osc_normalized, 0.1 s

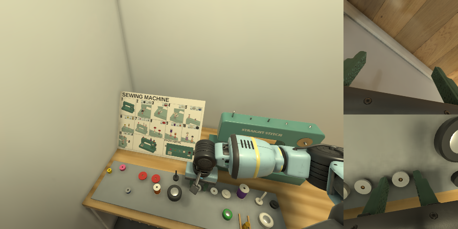R 423 -206 795, 0 0 -100, 47 88 0, 42. L 46 355 372, 3 12 -99, -100 1 -3, 110. Base. Head -15 38. Camera 158 -23 1398, 76 -21 -61, -26 -96 0

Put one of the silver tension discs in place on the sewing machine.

[0.000, 0.000, 0.000, 0.000, 0.000, 0.000, 0.57, 0.000, 0.000, 0.000, 0.000, 0.000, 0.000, -1.00, 0.000, 0.000, 0.000, 0.000, 0.000]
